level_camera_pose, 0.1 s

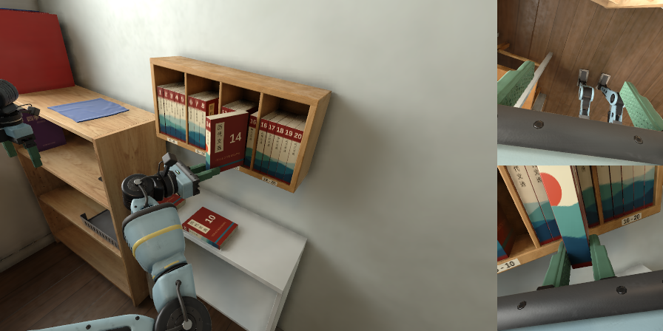R -61 376 583, 77 -2 64, 64 0 -77, 24. L -679 463 670, 0 100 0, 93 0 -36, 110. Base. Camera 685, 6 52 85, 99 -12 0
R485594396577498564564500423024 L330616417500600500593500464110 B500500500

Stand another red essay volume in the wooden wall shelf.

R489594393560497580580500439000
